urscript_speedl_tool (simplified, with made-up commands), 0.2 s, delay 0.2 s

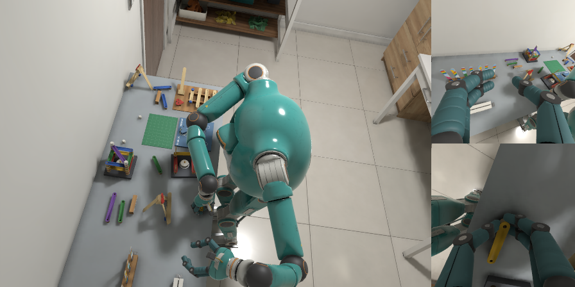R 135 1405 628, -1 100 0, -91 0 -42, 3, tips 0 -11 144, 12 9 146, -12 9 146. L 73 1050 324, -73 54 41, 39 -15 91, 30, tips 0 24 146, 12 -23 147, -12 -23 147. Base. Camera 1421, 11 81 57, 99 -14 0

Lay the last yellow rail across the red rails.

right: speedl(in_tool([-0.055, 0.010, -0.163, -0.05, 0.08, 0.26]), a=5)
right: rq_move(255)
right: set_thumb([0.000, 0.000, 0.000])
right: set_index([0.000, 0.000, 0.000])
right: set_middle([0.000, 0.000, 0.000])
left: speedl(in_tool([0.000, 0.000, 0.000, 0.00, 0.00, 0.00]), a=5)
left: rq_move(195)
left: set_thumb([0.000, 0.000, 0.000])
left: set_index([0.000, 0.000, 0.000])
left: set_middle([0.000, 0.000, 0.000])
set_base([0.000, 0.000, 0.00])
